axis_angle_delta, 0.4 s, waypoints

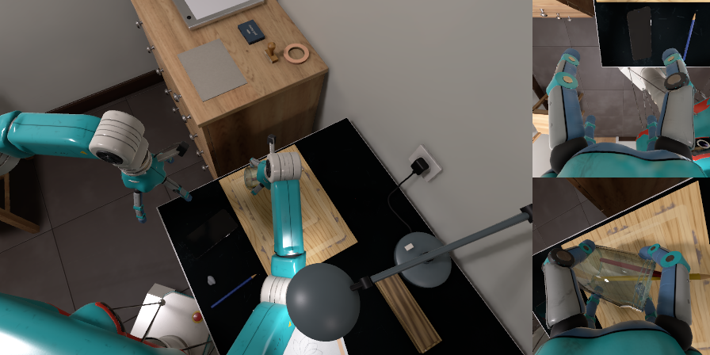R 598 -210 71, 24 26 -94, -34 -88 -33, 79, tips 0 -52 123, 40 0 123, 0 40 123, -51 0 123. L 419 -12 269, 0 0 -100, 0 -100 0, 126, tips 0 73 123, 73 0 123, 0 -73 123, -73 0 123. Camera 224 -321 956, 39 12 -92, 29 -96 0

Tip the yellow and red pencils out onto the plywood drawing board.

right position: -1.7 2.8 -1.7; rotation: 0.95 0.31 -0.10 18.9; gripper: 6.4; thumb: -0.1 1.2 0.0; index: -0.6 -0.1 -0.1; middle: -0.4 -1.0 -0.2; ring: 1.7 -0.1 -0.1
left position: 0.0 0.0 0.0
